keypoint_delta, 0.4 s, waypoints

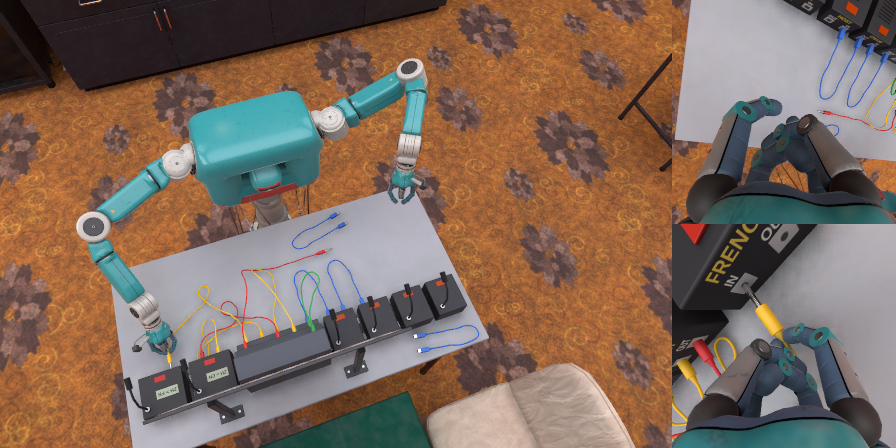R -560 1625 354, 18 85 -49, -31 52 80, 0, tips 0 18 95, 7 0 121, 0 -16 67, -8 0 121. L 238 1370 813, -4 91 -41, -9 -41 -91, 0, tips 0 -18 95, 12 0 123, 0 16 67, -12 0 123. Base. Camera 1659, 1 88 47, 100 -1 0

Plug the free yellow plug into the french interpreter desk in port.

R503499493t500506490i491500495m500500508r509500494 L500500500t500495490i500500499m500500508r501500499 B500500500
